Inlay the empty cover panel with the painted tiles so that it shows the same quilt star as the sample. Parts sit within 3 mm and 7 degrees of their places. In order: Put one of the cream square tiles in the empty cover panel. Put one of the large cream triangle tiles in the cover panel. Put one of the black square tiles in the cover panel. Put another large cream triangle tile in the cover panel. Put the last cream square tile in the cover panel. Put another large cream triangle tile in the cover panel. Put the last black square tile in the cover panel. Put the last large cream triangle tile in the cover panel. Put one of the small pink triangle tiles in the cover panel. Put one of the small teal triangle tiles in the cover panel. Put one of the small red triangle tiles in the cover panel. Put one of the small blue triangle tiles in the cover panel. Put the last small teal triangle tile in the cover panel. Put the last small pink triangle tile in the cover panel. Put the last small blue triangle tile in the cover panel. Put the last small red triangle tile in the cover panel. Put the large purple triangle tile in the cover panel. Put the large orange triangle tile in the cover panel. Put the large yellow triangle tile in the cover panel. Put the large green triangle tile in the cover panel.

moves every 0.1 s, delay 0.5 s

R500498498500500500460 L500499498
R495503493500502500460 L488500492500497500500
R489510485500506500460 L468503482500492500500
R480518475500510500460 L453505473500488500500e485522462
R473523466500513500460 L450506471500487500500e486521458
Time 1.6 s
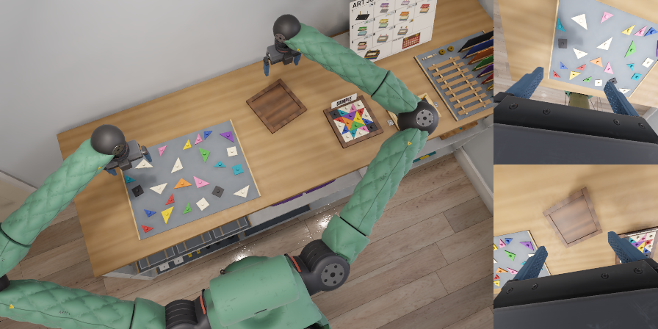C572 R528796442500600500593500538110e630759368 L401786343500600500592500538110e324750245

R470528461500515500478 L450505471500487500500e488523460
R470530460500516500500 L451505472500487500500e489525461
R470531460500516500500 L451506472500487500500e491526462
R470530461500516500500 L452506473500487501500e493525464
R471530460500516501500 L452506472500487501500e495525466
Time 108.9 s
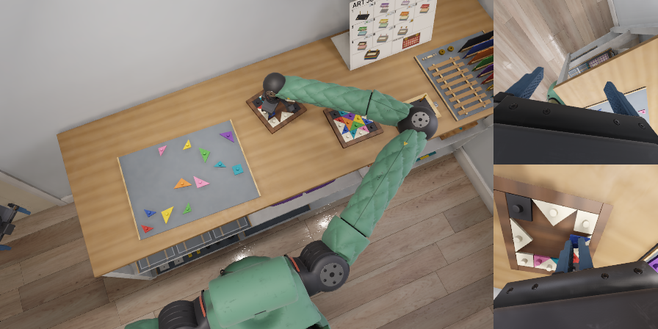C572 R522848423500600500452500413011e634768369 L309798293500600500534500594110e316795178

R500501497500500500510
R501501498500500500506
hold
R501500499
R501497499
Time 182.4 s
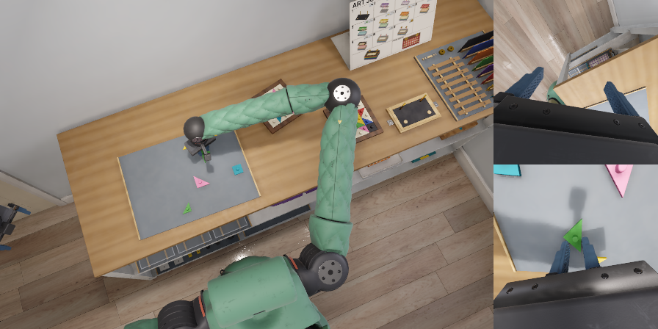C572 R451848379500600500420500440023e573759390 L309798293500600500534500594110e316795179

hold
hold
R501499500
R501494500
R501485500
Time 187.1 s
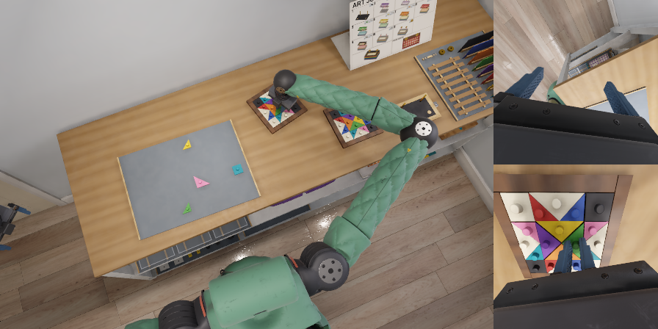C572 R532853429500600500575500434017e641783367 L309798293500600500534500594110e316795178

R501470501500500500500e494488502
R501464503e493485502
R500457503
R500455503
R500460502
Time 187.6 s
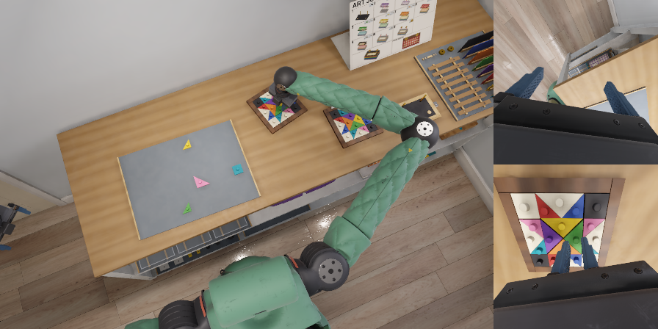C572 R532845430500600500575500434042e642781367 L309798293500600500534500594110e316795178

R501468502
R501479501
hold
hold
hold
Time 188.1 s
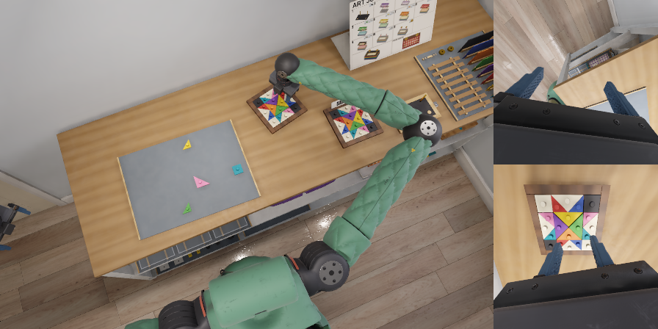C572 R531827431500600500575500434050e641776366 L309798293500600500534500594110e316795178

hold
hold
hold
hold
hold
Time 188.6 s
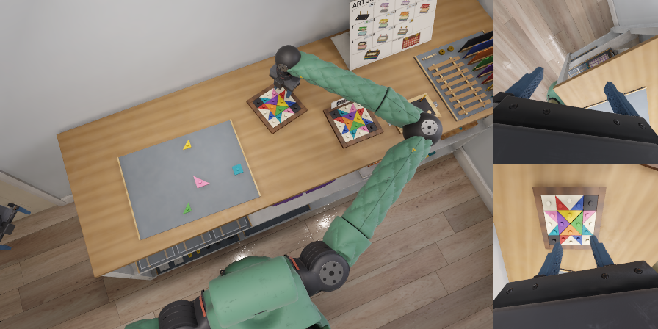C572 R531820432500600500575500434050e640773366 L309798293500600500534500594110e316795179

hold
hold
hold
hold
hold
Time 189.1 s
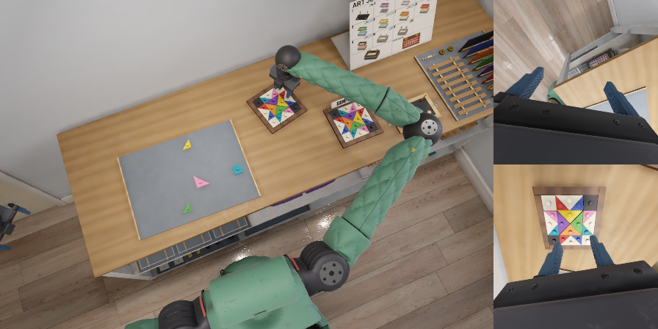C572 R531820432500600500575500434050e640773366 L309798293500600500534500594110e316795178

hold
hold
hold
hold
hold
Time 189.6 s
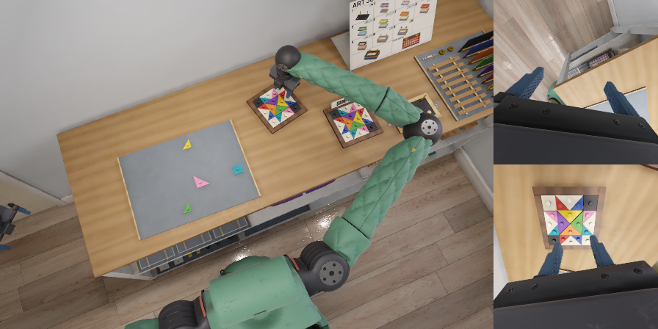C572 R531820432500600500575500434050e640773366 L309798293500600500534500594110e316795178

done
